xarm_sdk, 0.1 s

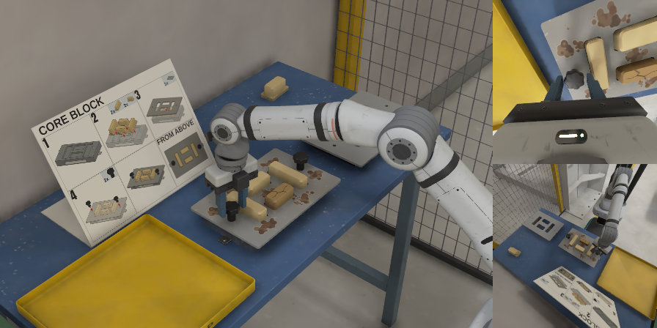R 706 142 88, 1 0 -100, -27 -96 0, 46. Base. Camera -79 1100 1124, 49 -64 -59, -79 -61 -1
arm.set_servo_cartesian([705.6, 141.7, 87.9, -179.8, -0.3, -16.0])
arm.set_gripper_position(353)
base.move(0.0, 0.0, 0.0)

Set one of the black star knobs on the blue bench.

arm.set_servo_cartesian([705.8, 141.8, 87.5, -179.8, -0.2, -34.5])
base.move(-0.1, 0.0, 0.0)
